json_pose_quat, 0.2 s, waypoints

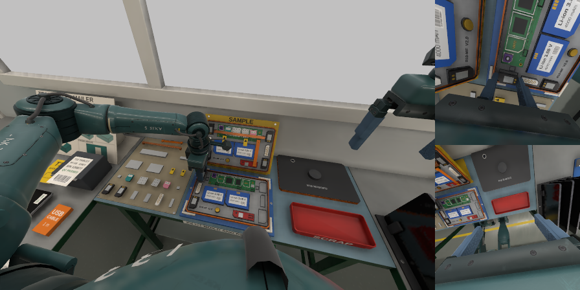R 386 -255 1058, 0 0 -100, 0 -100 0, 110. L 446 145 794, 1 0 -100, -100 0 -1, 39. Base. Head 12 43. Camera 110 17 1265, 71 15 -69, 21 -98 0
{"right": {"position": [0.386, -0.255, 1.058], "rotation": [0.000, -1.000, 0.000, 0.000], "gripper": 0.110}, "left": {"position": [0.446, 0.145, 0.794], "rotation": [0.002, -0.707, 0.708, -0.003], "gripper": 0.039}, "base": [0.000, 0.000, 0.000], "head": [0.209, 0.758]}

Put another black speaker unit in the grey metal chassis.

{"left": {"position": [0.446, 0.145, 0.783], "gripper": 0.035}, "base": [-0.001, 0.000, 0.000]}
